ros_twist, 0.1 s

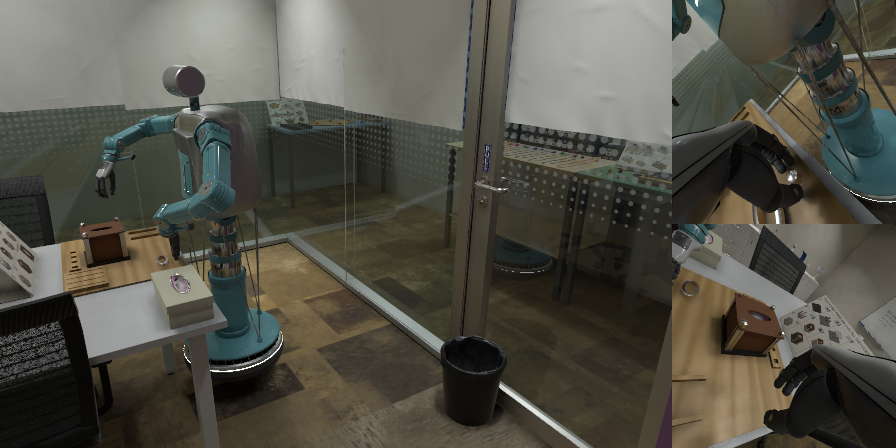R 418 -249 951, 0 0 -100, 70 71 0, 30, tips 15 25 124, 24 69 126, 7 70 125. L 242 178 778, 0 0 -100, 16 99 0, 25, tips 15 -27 124, 24 -67 126, 7 -67 125. Base. Camera 530 2005 1517, -45 -82 -34, -87 49 -2

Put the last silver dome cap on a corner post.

right_twist: {linear: {x: 0.000, y: 0.000, z: 0.000}, angular: {x: 0.00, y: 0.00, z: 0.00}}
right_gripper: {position: 0.030}
right_thumb: {thumb_x: 0.000, thumb_y: 0.000, thumb_z: 0.000}
right_index: {index_x: 0.000, index_y: 0.000, index_z: 0.000}
right_middle: {middle_x: 0.000, middle_y: 0.000, middle_z: 0.000}
left_twist: {linear: {x: -0.001, y: 0.000, z: -0.009}, angular: {x: 0.00, y: 0.00, z: 0.00}}
left_gripper: {position: 0.025}
left_thumb: {thumb_x: 0.000, thumb_y: 0.000, thumb_z: 0.000}
left_index: {index_x: 0.000, index_y: 0.000, index_z: 0.000}
left_middle: {middle_x: 0.000, middle_y: 0.000, middle_z: 0.000}
cmd_vel: {linear: {x: 0.000, y: 0.000}, angular: {z: 0.00}}
